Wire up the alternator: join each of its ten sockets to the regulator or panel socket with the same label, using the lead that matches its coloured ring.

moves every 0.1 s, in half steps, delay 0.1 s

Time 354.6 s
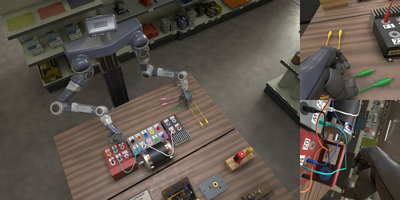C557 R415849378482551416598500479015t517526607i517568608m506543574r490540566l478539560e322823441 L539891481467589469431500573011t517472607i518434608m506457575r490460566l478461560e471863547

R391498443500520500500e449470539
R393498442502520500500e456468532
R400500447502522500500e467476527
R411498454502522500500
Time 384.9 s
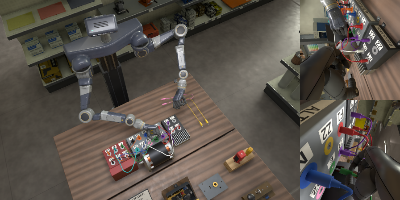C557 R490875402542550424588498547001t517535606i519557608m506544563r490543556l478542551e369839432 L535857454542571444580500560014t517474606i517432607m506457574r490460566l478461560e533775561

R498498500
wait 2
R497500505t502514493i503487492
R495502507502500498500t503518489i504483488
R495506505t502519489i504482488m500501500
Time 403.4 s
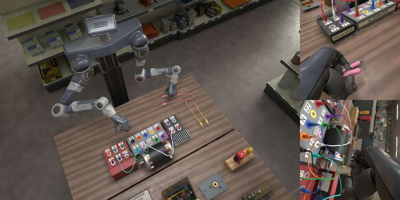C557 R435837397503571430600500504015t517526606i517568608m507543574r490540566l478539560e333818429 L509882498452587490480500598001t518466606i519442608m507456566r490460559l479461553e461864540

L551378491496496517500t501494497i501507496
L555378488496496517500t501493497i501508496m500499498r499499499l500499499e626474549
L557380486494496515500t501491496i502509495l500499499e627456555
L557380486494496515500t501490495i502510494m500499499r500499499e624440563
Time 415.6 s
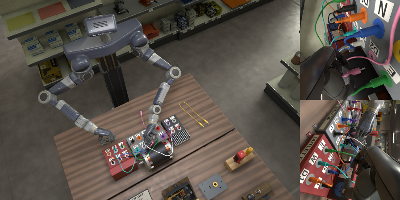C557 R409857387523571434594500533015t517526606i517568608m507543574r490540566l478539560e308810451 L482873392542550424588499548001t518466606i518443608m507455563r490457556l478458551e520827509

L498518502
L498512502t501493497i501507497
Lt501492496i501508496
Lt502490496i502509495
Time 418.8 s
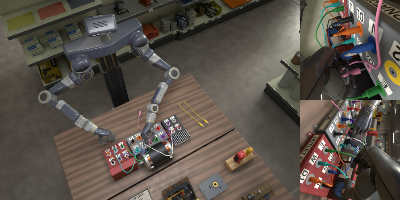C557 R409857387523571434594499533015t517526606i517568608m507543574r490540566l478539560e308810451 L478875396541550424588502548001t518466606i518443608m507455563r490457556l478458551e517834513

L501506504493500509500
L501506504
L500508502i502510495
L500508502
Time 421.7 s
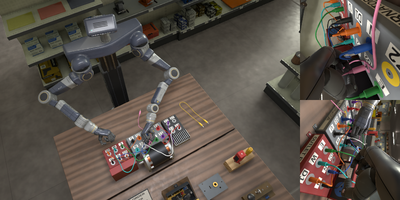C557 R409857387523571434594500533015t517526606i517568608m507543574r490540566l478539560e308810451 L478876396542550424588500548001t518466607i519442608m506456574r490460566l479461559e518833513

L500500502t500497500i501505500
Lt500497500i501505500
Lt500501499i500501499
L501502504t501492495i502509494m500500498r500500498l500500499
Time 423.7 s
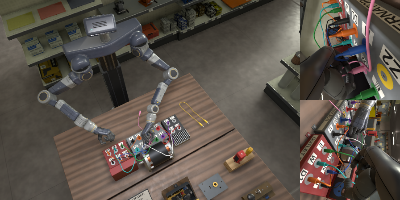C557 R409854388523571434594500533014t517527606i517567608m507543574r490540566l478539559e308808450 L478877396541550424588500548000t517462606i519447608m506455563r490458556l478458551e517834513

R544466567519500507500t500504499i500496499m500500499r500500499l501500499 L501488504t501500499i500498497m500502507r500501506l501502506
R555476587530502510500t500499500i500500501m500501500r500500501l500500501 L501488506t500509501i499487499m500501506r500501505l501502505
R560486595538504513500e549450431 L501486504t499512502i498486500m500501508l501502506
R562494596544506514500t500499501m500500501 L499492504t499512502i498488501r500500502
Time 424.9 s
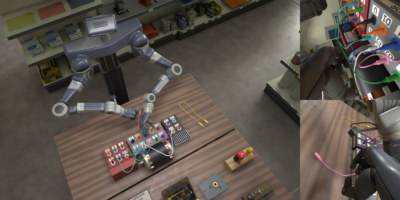C557 R445865444497599514599500516012t517528607i517566608m506543574r490540566l478539560e345805419 L480853410552550431580500560014t517474606i517432608m506457574r490459565l479461560e524828520

R534594552539524503500e531582516 L586468567500472500500
R524592541535530501500e514582526 L598486565500472500500
R517586534530532500500e502574532 L602496562502472502500
R512568525520530497500e496556531 L603500558502472502500
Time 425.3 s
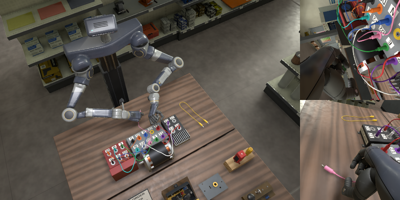C557 R452885455502591541600500495012t517528607i517566608m506543575r490540566l478539560e349822424 L501849424564551443566500575014t517474606i517432608m506457574r490459565l479461560e527828537

R508548515510524499500 L603500558500472500500
R503524508504512499500 L601500559500472500500
L603500558500470500500
L603498558502470500500
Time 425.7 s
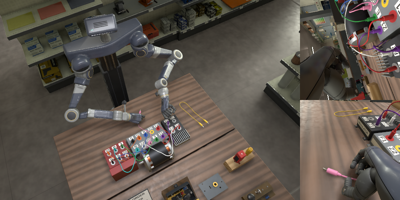C557 R453892457507589545599500485012t517528607i517566608m506543575r490540566l478539560e349827427 L524849437575552458549501587014t517474606i517432608m506457574r490459565l479461560e525827554

L603498558502472500500e495482551
L603498558500472500500e496480547
L601498557500472500500e493486539
L592496552500472500500
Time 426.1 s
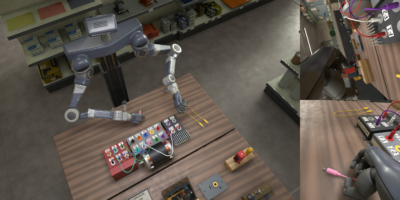C557 R453892457507589545599500485012t517528607i517566608m506543575r490540566l478539560e349827427 L547849450581552475529500596014t517474606i517432608m506457574r490459565l479461560e524824564

L581496547500474502500
L564496538500478502500
L546496526500484500500
L522496513
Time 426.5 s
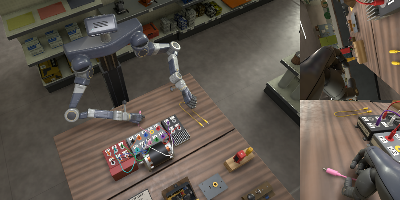C557 R453891457507589545599500485012t517528607i517566608m506543575r490540566l478539560e349827427 L563848458584553488513500599014t517474606i517432608m506457574r490459565l479461560e522823567

hold
hold
hold
L498500500500498500500
R498500500
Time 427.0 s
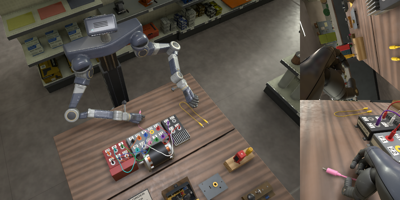C557 R453891457507589545599500485012t517528607i517566608m506543575r490540566l478539560e349827427 L563848459584553489513500599014t517474606i517432608m506457574r490459565l479461560e522823567

R496502499 L498498502
R496502499500502500500
hold
hold
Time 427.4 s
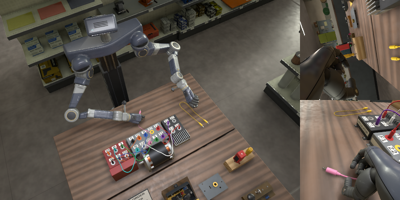C557 R453892456507589545599500484012t517528607i517566608m506543575r490540566l478539560e348827428 L564848459584553490512500599014t517474606i517432608m506457574r490459565l479461560e522823567

R504502540t500501499i500499499
R510508569t500501500
R508518555i500499500
R501526520
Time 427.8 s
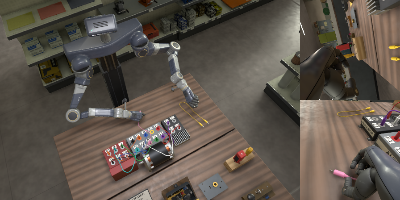C557 R454893465507589545599500484011t517529606i517565607m506543574r490540566l478539560e351831429 L563848459584553490512500599014t517474606i517432608m506457574r490459565l479461560e522823567

R498530502
R498528498t500503500i500496500
R498518500t500504500i501495500
Ri501495500
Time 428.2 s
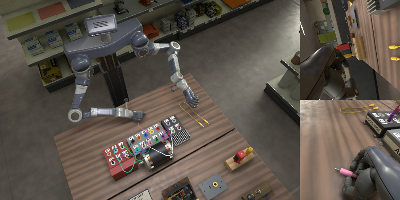C557 R454899466507589545599500484008t517530607i518563608m506543574r490540566l478539560e351833431 L564848459584553490512500599014t517474606i517432608m506457574r490459565l479461560e522823567

R496502503t500503500i501495500
Ri501495500
Rt500501500i500495500
Rt500503498i500495498m500500499r500500499l501500499
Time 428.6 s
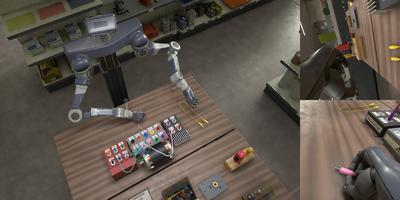C557 R454900466507589545599500484003t518533607i519558608m506543574r490540566l478539560e351833431 L563848459584553490512500599014t517474606i517432608m506457574r490459565l479461560e522823567

Rt501509496i502491495m500500497r500500497l501500497
Rt501514493i502487492
Rt501513494i502488493m500500497r500500497l501500497
Rm500500497r500500497l501500497
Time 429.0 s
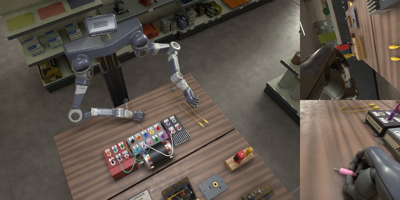C557 R454900466507589545599500484001t518534606i523556608m506543572r490540564l479539557e351833431 L564848459584553490512500599014t517474606i517432608m506457574r490459565l479461560e522823567

Rm500500497r500500497
Rm500500497r500500497l500500498
Rm500500497r500500497l500500498
hold
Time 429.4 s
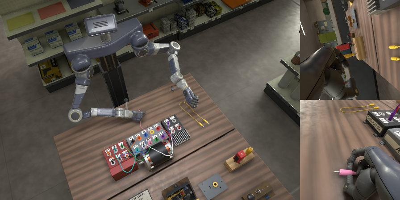C557 R454900466507589545599500484000t517534606i524556607m507543568r490540560l479539554e351833431 L563848459584553490512500599014t517474606i517432608m506457574r490459565l479461560e522823567

R497490496m500500497r500501497l500501498
R497472494
R497448492498494498500t503510495i496491496m500500497
R496426486494488499500t503506497i496495498m500501498r500501499l500501499e503452467
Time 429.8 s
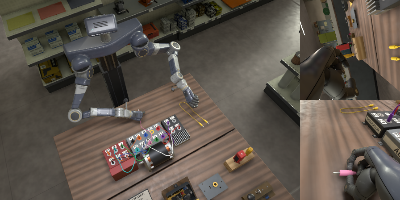C557 R454896465507589545599500485000t515535606i524555607m507543565r490541557l479540552e350830429 L564848459584553490512500599014t517474606i517432608m506457574r490459565l479461560e522823567

R498404482490482501500t503505497i497495498e510434456
R497386480484478502500t502507496i500493496m500501499r499501499l500501499e516422455
R497380476478478501500t501508496i501491495r499501499l500501499e514412458
R496380468476478499500t501509495i502490494r499502499e511414466
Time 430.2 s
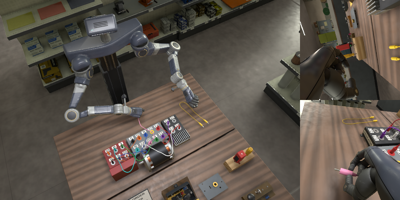C557 R454874460501593536600500498002t517534607i518557608m507545563r490542556l478541551e353814420 L563848459584553490512500599014t517474606i517432608m506457574r490459565l479461560e522823567

R494382460473480498500t501511494i503489493e505416475
R492384455471484496500t501512493i502488492r500501500e494416483
R491390447471486496500t501513493e493424491
R489396439471488496500i497490495e483432496
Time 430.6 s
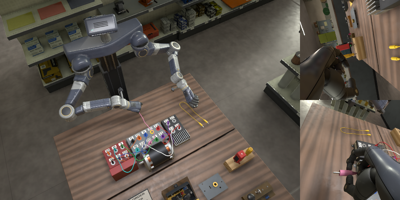C557 R452849450499599515599499512001t515534606i522556607m507545563r490543556l478542551e352796416 L564848459584553490512500599014t517474606i517432608m506457574r490459565l479461560e522823567

R489398433471490494500i501488493e482438502 Le502502498
R488400431469490494500e478444505
R488402431469490492500i496491495e483450508
R488402431469492492500e479456509
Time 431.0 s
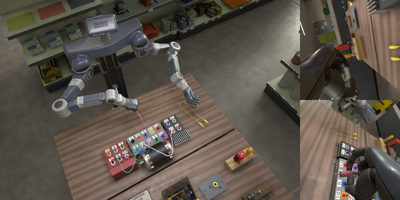C557 R450826435503600492598499521000t514535606i523555607m507545563r490543556l478542551e347783417 L563848459584553490512500599014t517474606i517432608m506457574r490459565l479461560e522823567

R486404427469494492500i499489493e483460510
R485408423467496493500e481466511
R482438414468496490500e477488511
R476476400468496490500e467516511
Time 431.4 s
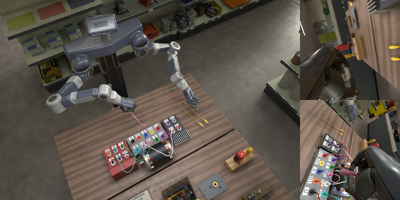C557 R448806417509594468597499525001t515535606i518556608m507545563r490543556l478542551e343776419 L563848459584553490512500599014t517474606i517432608m506457574r490459565l479461560e522824567

R474526401468496490500e463546509
R471568411466496491500t503511494e461568511
R473592423466496491500e456578518 Le502498498
R474600433466496489500t503512494i503487492e461580524
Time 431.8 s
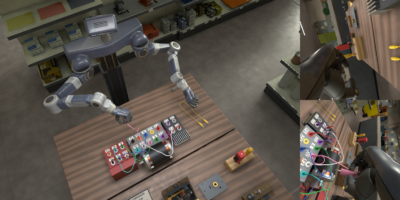C557 R442817393518582445596499529001t515534606i519556608m507545563r490543556l478542551e334789422 L563848459584553490512500599014t517474606i517432608m506457574r490459565l479461560e522823567

R475604437468498488500e466588529
R477602437468498488500t502512494e470592534
R480608442468498488500e481592537
R481614452468500488500e486592542
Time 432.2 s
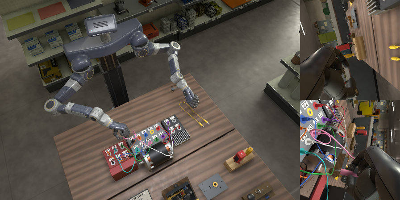C557 R438836380524567429595498531001t515534606i519556608m507545563r490543556l478542551e327809430 L563848459584553490512500599014t517474606i517432608m506457574r490459565l479461560e522823567

R487606467472500490500
R496592484479500493500
R499572494487500496500t502512494
R500552498t504509495i502491495
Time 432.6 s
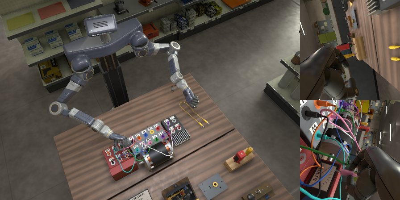C557 R436858373528551419595498531001t515534606i519556608m507545563r490543556l478542551e328824437 L563848459584553490512500599014t517474606i517432608m506457574r490459565l479461560e522823567

R500530500t503506497i501493497
R500510502
hold
hold
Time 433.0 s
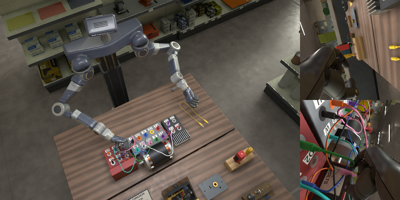C557 R437863373528550418595498531002t516534607i518556609m507545563r490543556l478542551e328825437 L563848459584553490512500599014t517474606i517432608m506457574r490459565l479461560e522823567

R498498502
hold
R498508502
R500532500501500496500
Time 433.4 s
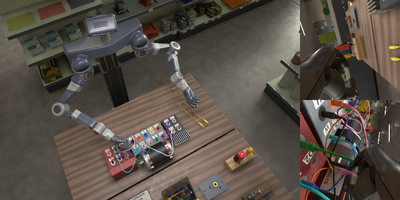C557 R437864373528550418595497531002t516534607i518556609m507545563r490543556l478542551e328825437 L563848459584553490512500599014t517474606i517432608m506457574r490459565l479461560e522823567

R500552500503502492500
R498552500503502490500
R498542502503502492500
R498520500t502507497
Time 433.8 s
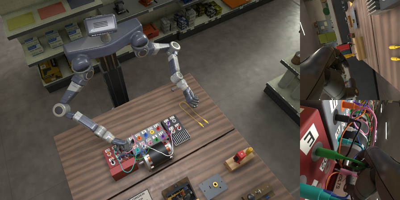C557 R437875372530550419595491530002t517534607i518556609m507545563r490543556l478542551e330825436 L563848459584553490512500599014t517474606i517432608m506457574r490459565l479461560e522823567

hold
R498498502
hold
hold
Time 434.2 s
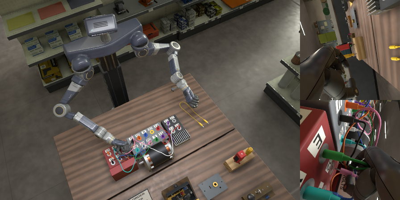C557 R437875372530550419595490530002t517534607i518556609m507545563r490543556l478542551e330825436 L563848459584553490512500599014t517474606i517432608m506457574r490459565l479461560e522823567

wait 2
R501498504
hold
R498498502
hold
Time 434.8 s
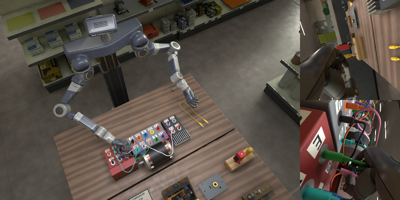C557 R437875373530550419595490530002t517534607i518556609m507545563r490543556l478542551e330825436 L563848459584553490512500599014t517474606i517432608m506457574r490459565l479461560e522823567

hold
R498502502
R498504500498498502500
R500506500499498504500
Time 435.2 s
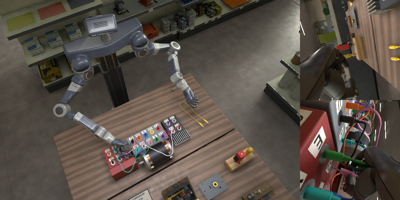C557 R437876373531550419595491530002t517534607i518556609m507545563r490543556l478542551e330825436 L563848459584553490512500599014t517474606i517432608m506457574r490459565l479461560e522823567

R498508500498500502500
R496512501
R496512501
R498508502
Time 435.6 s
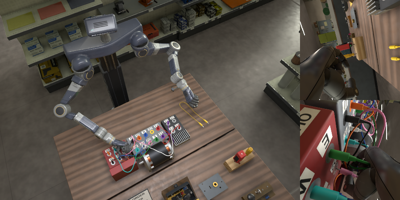C557 R437878372530550419595492530002t517534607i518556609m507545563r490543556l478542551e331825435 L563848459584553490512500599014t517474606i517432608m506457574r490459565l479461560e522823567

Rt501508496
R498506502t502510495i502491495
Rt502511494i502490494
Rt502513494i502488493
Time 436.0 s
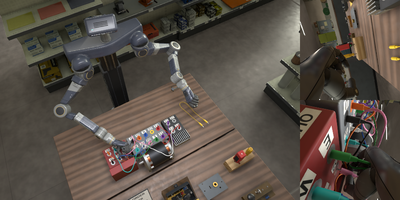C557 R437878372530550419595492530002t517534606i519556608m507545563r490543556l478542551e331825435 L563848459584553490512500599014t517474606i517432608m506457574r490459565l479461560e522823567

R497504505t503518490i504483489m500500501l500500501
R497504508498500502500t504521487i503480486
R493504509499500504500
R495502511l501500500
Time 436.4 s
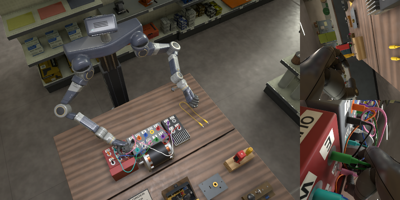C557 R437878373530550418595494531000t515535606i519556609m506545563r490543556l478542551e331827437 L564848459584553490512500599014t517474606i517432608m506457574r490459565l479461560e522823567

R497502508t505521487m500500499
R497504506
R497508505
R497512505500500502500
